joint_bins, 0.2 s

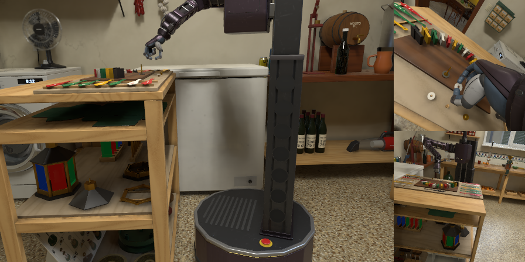R joints 103 42 -124 120 46 -41 84, 476 -65 912, -6 16 -99, 94 34 0, 7, tips 14 23 91, 16 47 91, 6 37 54, -8 36 49, -18 34 44. Torso joints 652. Base. Camera -140 1135 944, 31 -91 -27, -95 -32 -2

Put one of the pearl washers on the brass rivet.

127 106 129 106 139 135 127 0 128 128 128 128 128 128 128 128 128 128 128 128 128 128 128 129 128 128 128
